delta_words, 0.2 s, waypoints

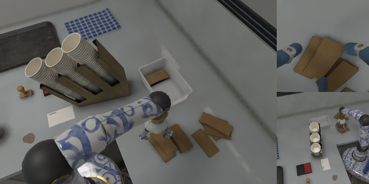R 48 748 258, 0 100 -1, 80 1 60, 74, tips 0 -45 147, 39 22 147, -39 23 147. Base. Camera 831, -2 86 52, 100 3 0

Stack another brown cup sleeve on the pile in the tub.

R right 40 down 35 near 7 ccw 1 open 9t500495500i503503500m496502500 B500500500
